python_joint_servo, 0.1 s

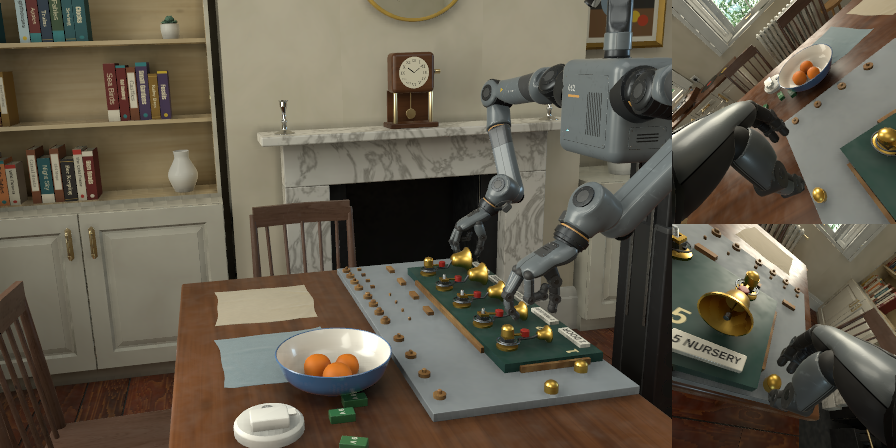R joints 37 85 -114 124 -26 -55 133, 323 -291 63, -1 0 -100, 98 -22 -1, 35, tips 17 21 123, 26 73 124, 6 73 124, -13 40 67. L joints 13 104 -60 110 22 -12 79, 473 476 182, 0 0 -100, -100 -4 0, 63, tips 17 -7 124, 27 -86 125, 6 -87 125, -13 -40 67. Torso joints 763. Base. Camera 1011 1602 654, -14 -96 -24, -99 15 -3
right.servo_j([0.649, 1.475, -1.982, 2.168, -0.458, -0.953, 2.322])
right.gripper.move(0.035)
right.move_thumb(0.017, 0.021, 0.123)
right.move_index(0.026, 0.073, 0.124)
right.move_middle(0.006, 0.073, 0.124)
right.move_ring(-0.013, 0.040, 0.067)
left.servo_j([0.219, 1.807, -1.049, 1.926, 0.390, -0.213, 1.386])
left.gripper.move(0.063)
left.move_thumb(0.017, -0.007, 0.124)
left.move_index(0.027, -0.086, 0.125)
left.move_middle(0.006, -0.087, 0.125)
left.move_ring(-0.013, -0.040, 0.067)
torso.move(0.763)
base.move(0.000, 0.000, 0.000)

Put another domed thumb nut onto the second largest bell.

right.servo_j([0.651, 1.475, -1.981, 2.167, -0.455, -0.952, 2.321])
right.move_middle(0.006, 0.072, 0.124)
right.move_ring(-0.013, 0.041, 0.067)
left.move_middle(0.006, -0.088, 0.125)
left.move_ring(-0.013, -0.040, 0.066)
